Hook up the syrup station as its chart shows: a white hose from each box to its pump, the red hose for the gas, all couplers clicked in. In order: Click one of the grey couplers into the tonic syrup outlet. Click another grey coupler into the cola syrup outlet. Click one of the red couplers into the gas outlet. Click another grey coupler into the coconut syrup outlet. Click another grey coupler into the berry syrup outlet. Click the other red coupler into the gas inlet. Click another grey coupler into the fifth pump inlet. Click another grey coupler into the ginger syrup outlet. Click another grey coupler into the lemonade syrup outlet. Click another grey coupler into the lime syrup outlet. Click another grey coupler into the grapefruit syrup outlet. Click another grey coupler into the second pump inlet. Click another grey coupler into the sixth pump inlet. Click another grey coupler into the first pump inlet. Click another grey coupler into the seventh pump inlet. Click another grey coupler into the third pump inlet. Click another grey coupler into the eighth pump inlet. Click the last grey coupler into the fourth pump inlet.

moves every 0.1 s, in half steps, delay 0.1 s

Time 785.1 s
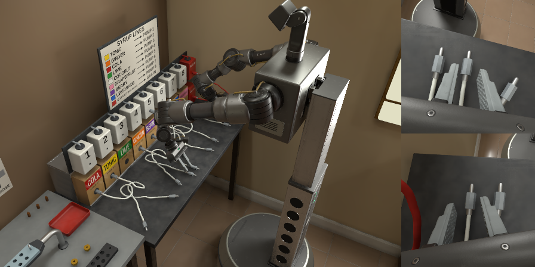C539 R541821687557582499488507401037e544722674 L487821573554580473455500411029e468721552

R512536498 L511538492
R502528498 L502532498
R498520500500500500464 L500520500500500500471
L500508500
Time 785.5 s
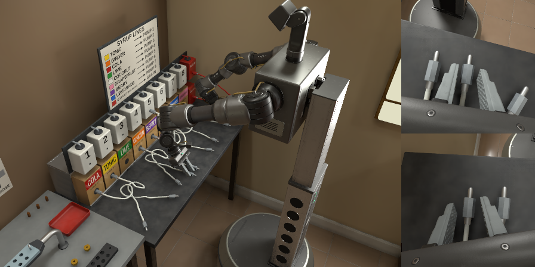C539 R543827687557582499488507401037e546727672 L489827572554580473455500411029e470726551

hold
hold
hold
hold
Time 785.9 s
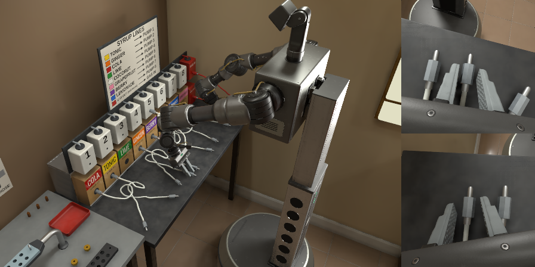C539 R543827687557582499488507401035e546728671 L489828572554580473455500411017e470727551

hold
hold
hold
hold
R495484491 L490482487
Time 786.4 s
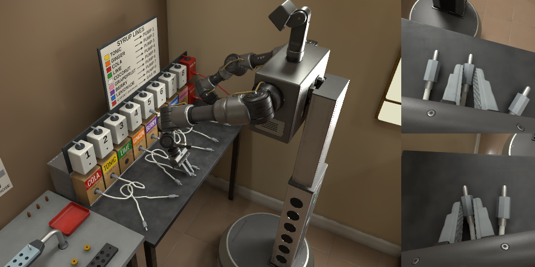C539 R543827687557582499488507401017e546728671 L489828572554580473455500411017e470727551

R489466481 L478462471
R479436469 L458432450
R474414461 L445414431
R466394461e479402521 L434398421e449414417
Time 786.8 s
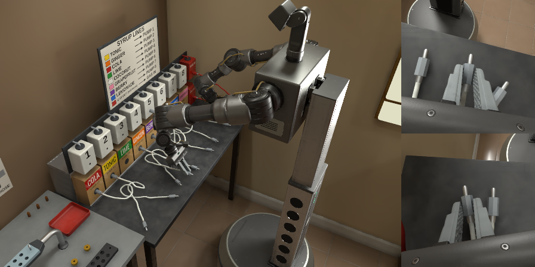C539 R540818682557582499488507401017e545718676 L483817564553580473455500411017e463718541

R463386467e473386506 L429398419e461408425
R463380481e471382496 L424398420e469400440
R462378502e476392491 L418400423e477406453
R464390532500494500500e482412487 L409404429e485416470
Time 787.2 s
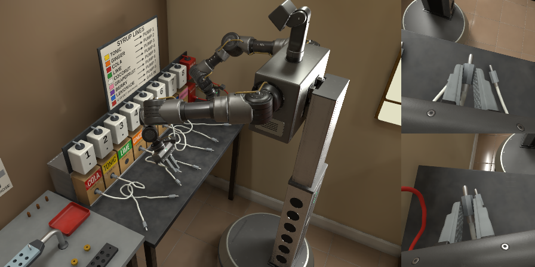C539 R534798678557582499488507401017e541702677 L470800550554580473455500411017e458705531

R464404558498486500500 L404412435498504500500e494424501
R470432571500464500500 L397430448498526500500e508442553
R474456573500446500500 L398448467496552503500e516466595
R479478566502430500500 L409472487495574505500e521500604
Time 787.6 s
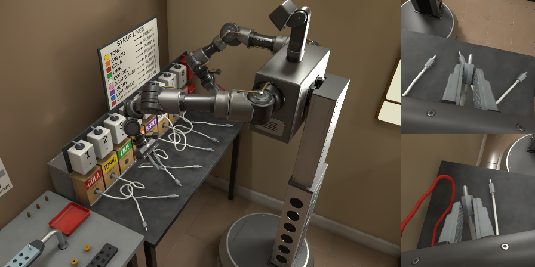C539 R527781690556582510508507401017e537686673 L450784538550580466443500418017e457689535

R480488558502426500500 L423490501491582509500e523508588
R477496550502426502500 L437508513492586511500e518512566
R472500543502426502500e508482511 L442516521492588515500
R466508533500426502500e508490513 L451524527494588517500
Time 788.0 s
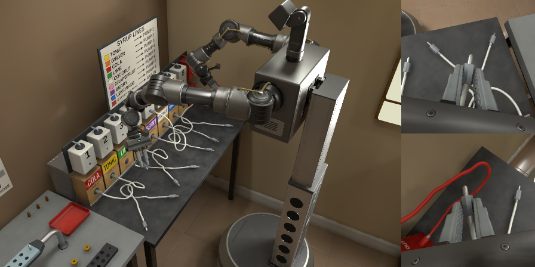C539 R522780700545582535552507415017e537682673 L437784539520580443409493458017e460690548

R461516524500426500500e508498515 L455530535496588517500e505492519
R458524514500426500500e508504515 L462534542498588516500e506492515
R456530506500426500500e514516524 L467538547502588514500e503498504
R459532498498426500500e519524534 L475536550503588510500e494506487
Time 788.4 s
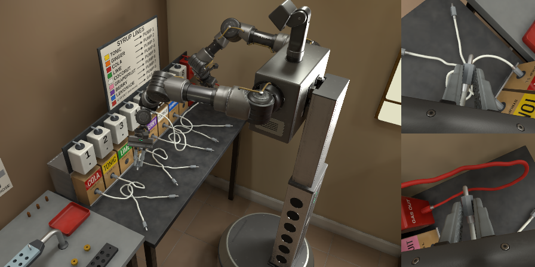C539 R514784703524582552586507449017e539683675 L428789545478578442402483513017e462688551

R463536493498426498500e527532545 L480536554503588504500e487526464
R464536489498426498500e528532542 L486532557500588500500e485532454
R468540487500426498500e533536544 L492530558500588498500e484532446
R470540486499426496500e539542547 L505524560497586494500e486532443
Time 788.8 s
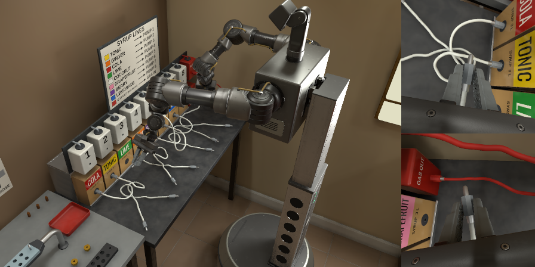C539 R508790701499583556600505495017e544689683 L425795555451579463424482563017e459693544

R472544488499426496500e551550557 L515520560493588493500e485528442
R474544490499426496500e560554562 L527514559489586494500e489532437
R476546491500426498500e568554563 L533514556487586494500e488532429
R476544491500426498500e572546560 L533520548487586496500e493536422
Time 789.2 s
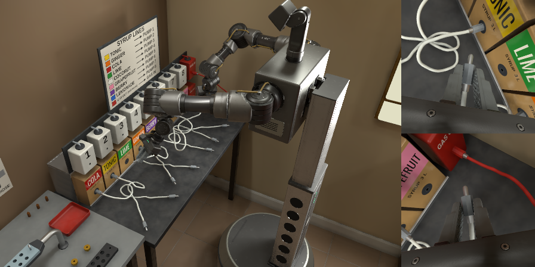C539 R502799699476583550591502541017e553698694 L429798566441580488469491594017e457699533

R477546493502426498500e571540554 L530534538488586498500e494534418
R471548494500426500500e570544546 L514550524490584499500
R467552497500430500500e566548539 L492562517492582499500
R451556509498442500500e537550515 L458568518494570501500e504528433
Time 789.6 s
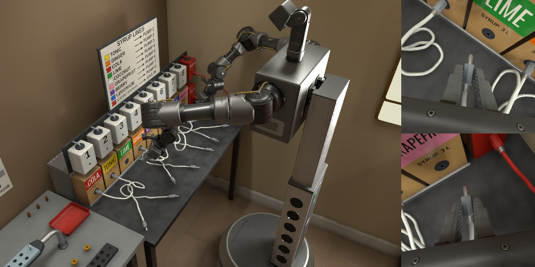C539 R498807698459583538567500574017e563704700 L432805571441580510515499599017e456703522

R434554520498458502500 L431566526498558500500e510552446
R433540524498476502500 L425550527502536502500e513560466
R444522520500488500500 L435528524e510542488
R468508513500496500500 L462508516e506524499
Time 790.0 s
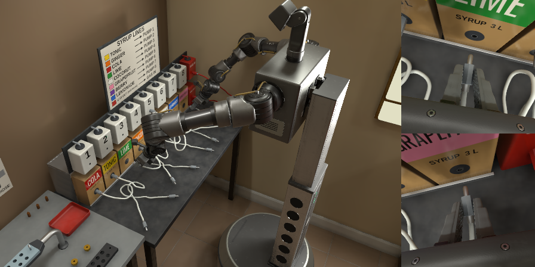C539 R487815702451583526547500588017e565713700 L421815576447580527546501589017e458710513

hold
hold
L502498502
hold
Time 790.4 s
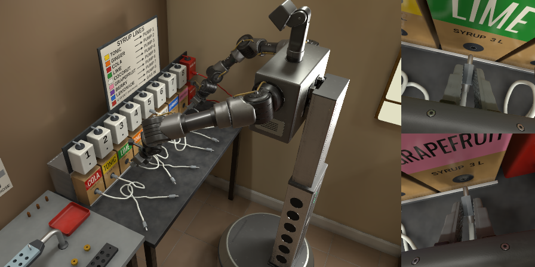C539 R485816703450583526546500589017e563714698 L418816577447580528547500588017e458713513

hold
hold
R500498498 L500500502
L500500502
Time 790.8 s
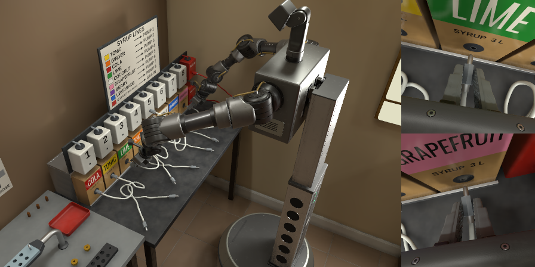C539 R484816703450583526546500589017e563714698 L417816577447580528547500588017e458713513

R498500498
hold
hold
hold
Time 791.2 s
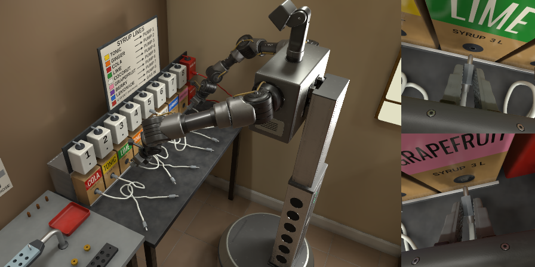C539 R484816703450583526546500589017e562714698 L417816577447580528547500588017e459713513

R497498505 L496500503
R491498507 L491500507500500498500
R487498508 L485500510
R487500506 L483500509
R485500508 L483500509
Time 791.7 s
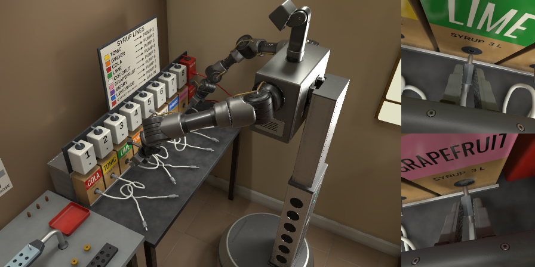C539 R482816704450583526546500589017e561715697 L415816578448581528547500588017e459714515

R483498511 L483498509
R478498513 L477498511
R474500514 L474500514
R475500512500502502500 L476500514
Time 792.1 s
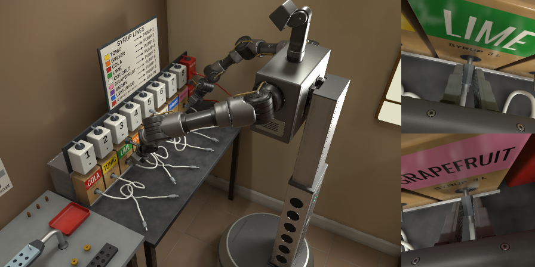C539 R479816705451583525546500589017e559715694 L413816580448581528547500588017e459714517

R479500511 L479500511
L481500511
hold
R496500501 L496500503
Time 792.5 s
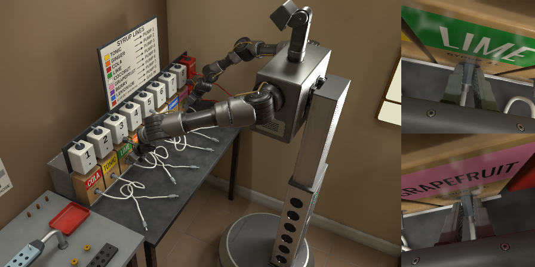C539 R478816706451584526547500588017e559716693 L411816580449581527547500588017e459714518

R504500497 L504500499
R505498495 L506500497
hold
hold
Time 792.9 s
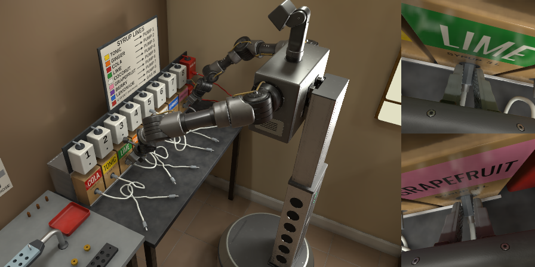C539 R478816706450583526547500588017e560715695 L411816580448581528547500588017e459714517

hold
R503498495500500500515 L506500497498500500515
R503498495500500500512 L506500497498500500512
hold
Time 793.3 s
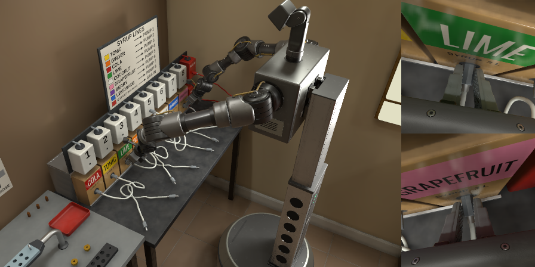C539 R478816706450583526547500588017e559716695 L411816580448580528547500588017e459714517

R504498497
hold
hold
R503492493 L508490497
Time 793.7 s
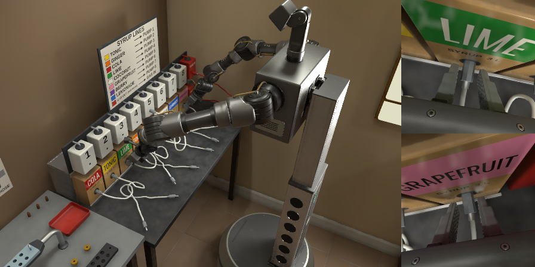C539 R479815705450583526547500588029e560716695 L412816580447581527547500588029e459714517

R511474478 L525472490
R513450450500508500500 L551454478500490500500
R512434415500522498500 L578440468500472500500
R505432400499542496500 L586444467500452500500e496482503
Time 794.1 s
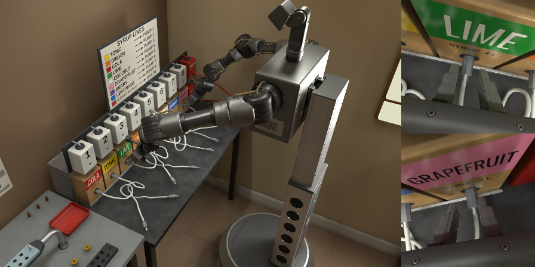C539 R480812702451583527548500588029e561712697 L416812578447581526545501589029e458711513

R502442407499562494500e425488430 L569456476500432500500e500506553
R502454419499576494500e411502402 L552472484500418500500e508530598
R508458428497584492500e406504384 L545480489500410500500e519538627
R516456429497588492500e406486370 L549482489498408500500e521498657
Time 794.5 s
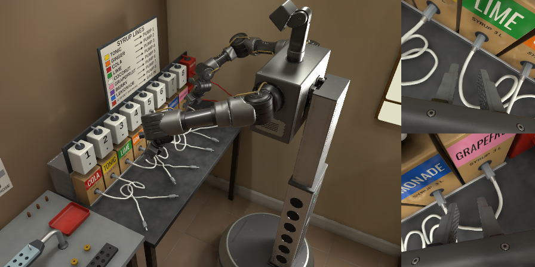C539 R482799683467584543579500561029e546709682 L431803573441581501501499600029e458712524

R535450434497594492500e414462371 L555484486496402501500e527450680
R552444440497600494500e423430378 L554478482496396501500e536422679
R568444452495606497500e443416399 L556480480496390503500e545438651
R576448456496606499500e463418427 L558484483496390501500e545464615
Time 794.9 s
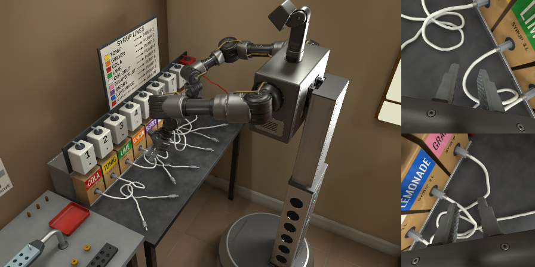C539 R488791671499587550600498506029e532699661 L441800570452581467443500582029e464702554

R582458454496606501500e479436455 L563496487496390501500e543492583
R581468448496606503500e491452481 L561502489498390498500e535506561
R578478442496604503500e500462502 L559514491498392500500e531526544
R575482434497602505500e507462517 L556526496500394500500e524538527
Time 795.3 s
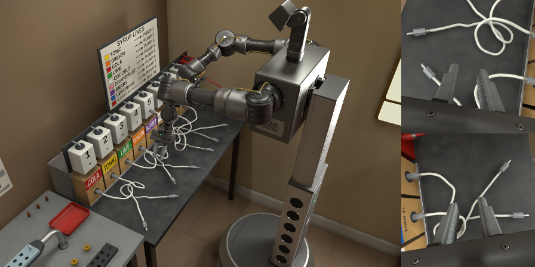C539 R503783662527588538582499443029e530688656 L452799568485580442403500526029e470702567

R576486424497600505500e512458529 L554546498500396500500e525554519
R575488416499592504500e515454536 L547558501500402500500e526562512
R567490419498570502500e515462530 L537568503500428498500e532570513
R555492431498542500500e511478521 L525566502500462500500e534572513
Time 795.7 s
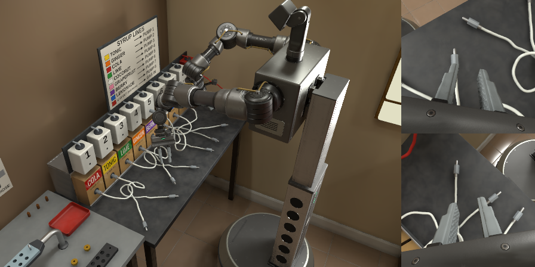C539 R515781651540590518540501409029e531682660 L460806567519580443405500468029e474710569

R536496454e506492511 L512548502502488500500e526552510
R517500477498508498500 Le513528504
hold
hold
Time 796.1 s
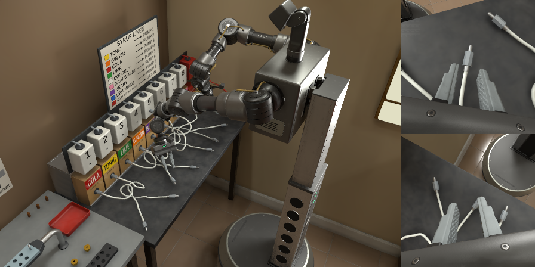C539 R522780641542590510522500403029e533679663 L463816568529580448412500452029e479721571

R500500500500500500500
hold
hold
hold
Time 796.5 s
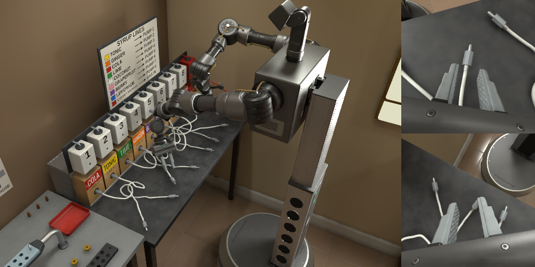C539 R522780641542590510522500402029e533679663 L463816568529580448412500452029e479721571

hold
R502500500
hold
hold
L502498500
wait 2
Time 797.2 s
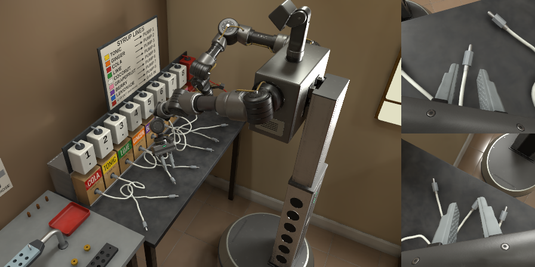C539 R523780641542590510522500402029e533679663 L463816568529580448412500452029e479721571

L509514480498500500500
L519528465498502500500
R500498500 L522538456
R500498500 L517536465500502500500
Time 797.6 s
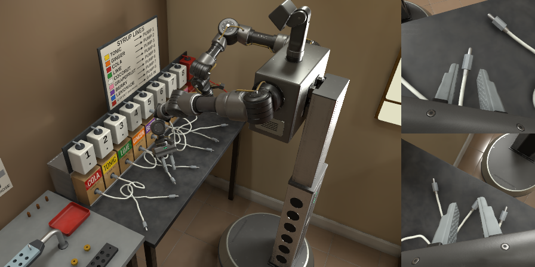C539 R523780641542590510522500402029e533679663 L466819564528580447412500453029e476722566

L511536478
L507536491
L502530500
L500520502500500500471
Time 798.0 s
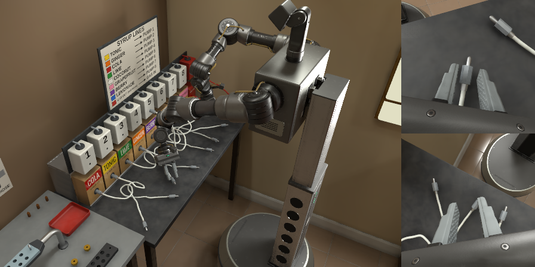C539 R523780641542590510522500402029e533679664 L467825560528580447412500453029e477725565

L500510500
hold
hold
hold
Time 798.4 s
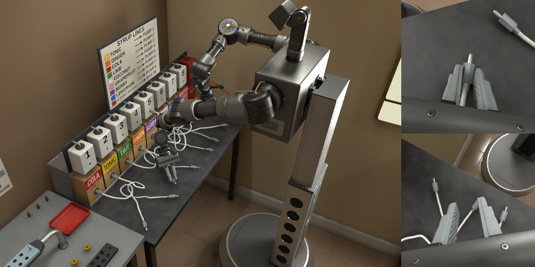C539 R523780641542590510522500402029e533679664 L467827560528580447412500453017e479728566

hold
R501500504 L498476500
R501500510 L498446500500504500500
R503502520 L490406503500518500500e442400478
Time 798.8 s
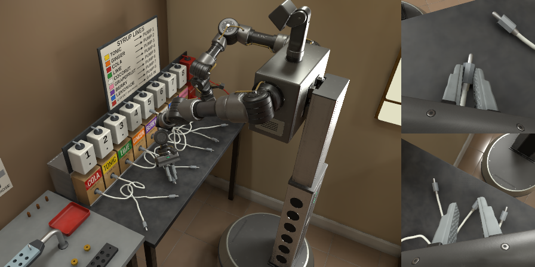C539 R523780642542590510522500402029e533679664 L467825560528580446412500453017e479728566

R504506526 L487386506502536500500
R507510531500500498500 L479386507506558501500
R508514537501500496500 L477400507510574501500
R508522541501500494500 L471418508516582500500
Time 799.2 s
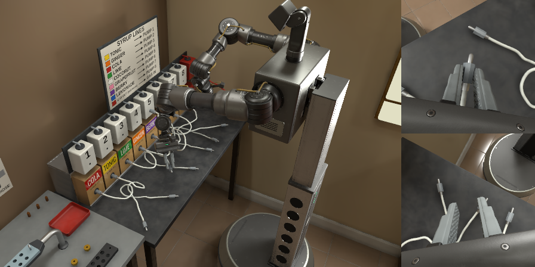C539 R524782648543590510522500402029e534680667 L464804561508582444401500485017e467702560

R506528544503500492500 L465428509518584499500e478398475
R506536544503500492500 L455434511520586497500e481400466
R506538542503500492500 L451440511517586493500
R506542542503500492500 L443446510513586492500
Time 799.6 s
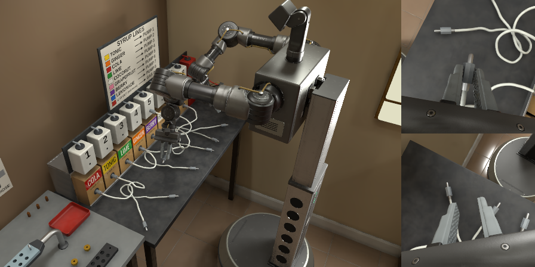C539 R525788656548587511522500402029e534686667 L456791563481588457408500540017e463684554

R506544538503500492500 L436452507509586495500e477450429
R505546536503498492500 L430460502504588499500e476474421
R505546534503498492500 L427466499498588502500e475490411
R504548530501500492500 L426472491495588509500e477500402
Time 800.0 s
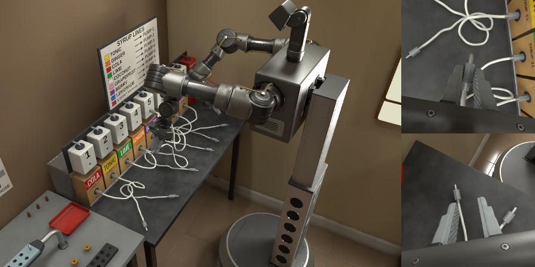C539 R526796662553584512522500403029e533692664 L445784564466590473439500579017e460677544

R504550530501500492500 L427474483494586515500e477516382
R504552528503500493500 L431478474497586519500e480528351
R504548526503500493500 L435478467499582518500e491542317
R503544520 L435480459502580516500e507536299
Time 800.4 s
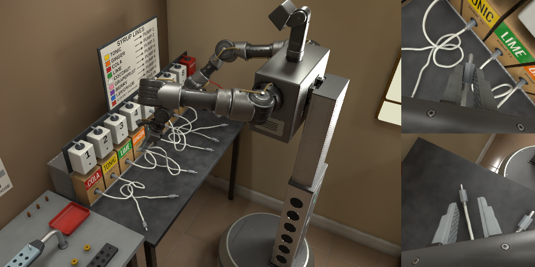C539 R526805668557581513522500402029e532703659 L432779561449586494490500599017e456679523

R504538516502500498500 L435482455502576512500e529530300
R502534512 L423480457503568510500e538514331
R504530512e512570472 L405478461503556506500e540520371
R503526510e512560472 L401480476505538503500e525518425
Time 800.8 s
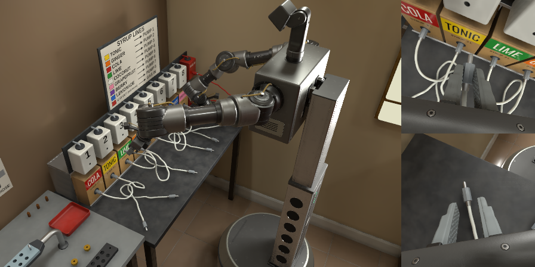C539 R527813671558580513522500402029e534719654 L416775552447582522539501592017e461685484

R505520505e509538478 L418488494
Re502514490 L449496508
R500506502 L475498510
hold
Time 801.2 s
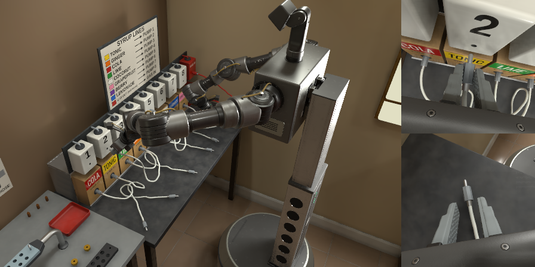C539 R527815671559580513522500402029e535724651 L404773552448581527546500589017e462687481

R502500500
hold
hold
hold
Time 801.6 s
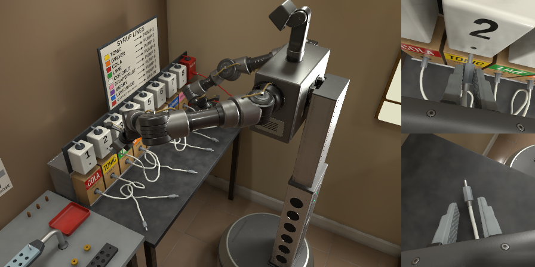C539 R527815671558580514522500402029e535724651 L404773552448581527546500589017e462687482

hold
L502500502
L502500502
hold
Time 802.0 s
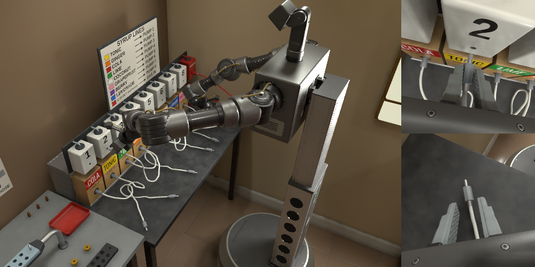C539 R527815671558580513522500402029e535724651 L404773552448581527546500589017e462687482

hold
hold
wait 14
R515514506500498498500e506498515
R532528509e511498535
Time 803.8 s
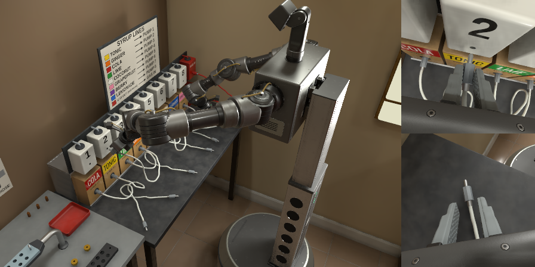C539 R528816672558580514522500403029e535724651 L404774552448581527546500589017e462687482

R542538512e516504542
R536538511 L500498502498502500500
R521540507498498500500 L497498505
R508538503e514548470 L491498505
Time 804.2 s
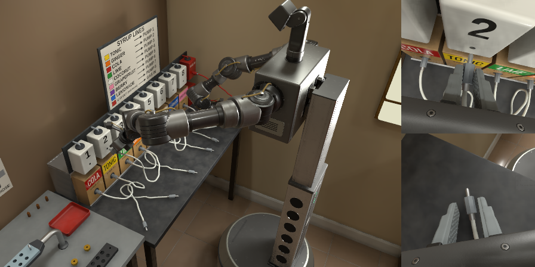C539 R534823674559580514523500403029e538726656 L404773552448581527547500588017e462687483

R500530498e515560449 L487498506
R500520498500500502471e512558448 L487498506
R502510498e511538464 L487498506
L489498508
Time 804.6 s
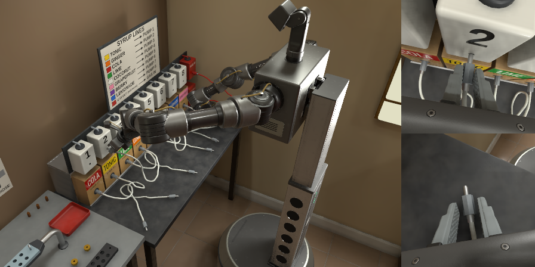C539 R534828673558580514524500403024e541736648 L401773553448581527547500588017e461687485

L493500505
hold
hold
hold
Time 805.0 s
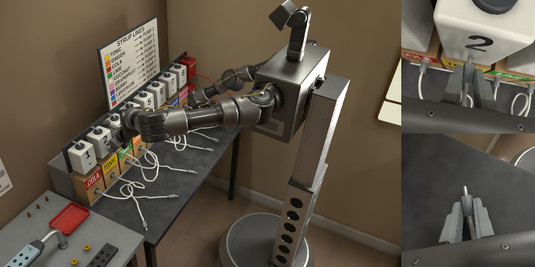C539 R535828673558580514524500403017e541737648 L401773554448581527547500588017e460687486

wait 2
L491498505
L485498508
L481498511
L483498509
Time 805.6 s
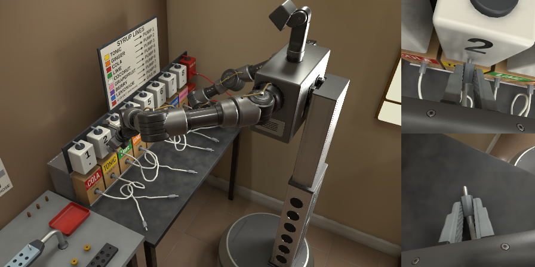C539 R535828673558580514524500403017e541737648 L399773555449582527547500588017e460687487

L481498511
L479498511
hold
L487498508
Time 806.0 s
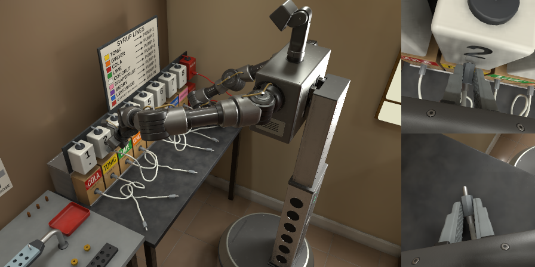C539 R535828673558580514524500403017e541737648 L398773555449582527547501588017e460687488

L496498503
L506498499
L508498497
hold
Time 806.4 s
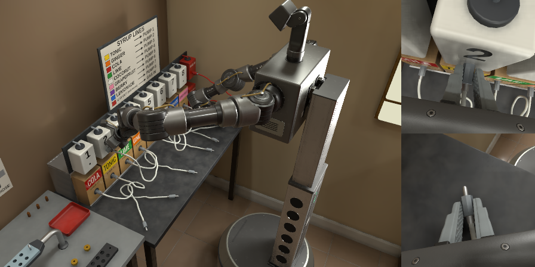C539 R535828673559580514524500403017e541737648 L398773555448581527547501588017e460687487

R502500500500500500500
hold
hold
hold
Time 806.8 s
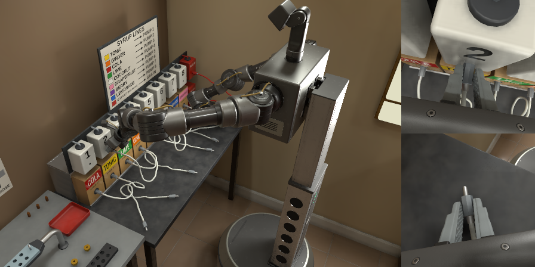C539 R535828674559580514524500403017e541737647 L398773555448581527547501588017e460687487

L506498499500502498515
L508498499500502498512
hold
hold
